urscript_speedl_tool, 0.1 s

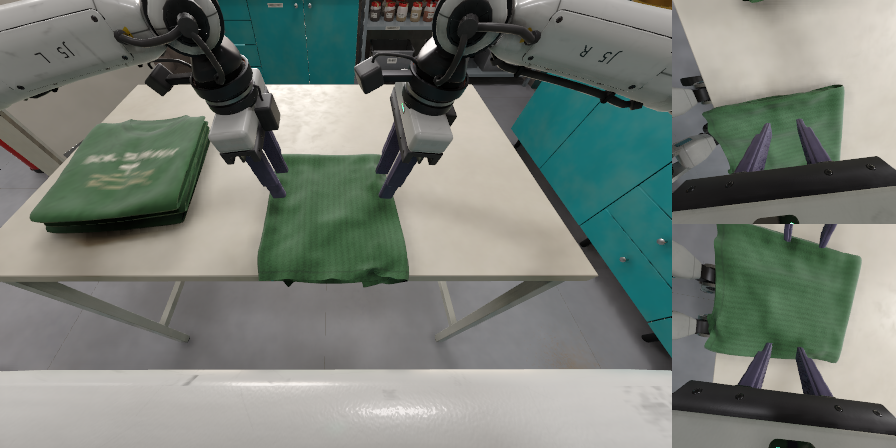R 91 323 327, -13 98 14, -3 -14 99, 45. L -106 323 329, 14 98 14, -2 -14 99, 47. Base. Head 0 55. Camera 1224, 0 82 57, 100 0 0

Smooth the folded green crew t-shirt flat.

speedl(in_tool([-0.003, 0.039, 0.005, 0.00, 0.09, 0.01]), a=5) # right
rq_move(165) # right
speedl(in_tool([0.001, 0.039, 0.005, 0.00, -0.09, -0.01]), a=5) # left
rq_move(162) # left
set_base([0.000, 0.000, 0.00])
set_head([0.00, 0.00])
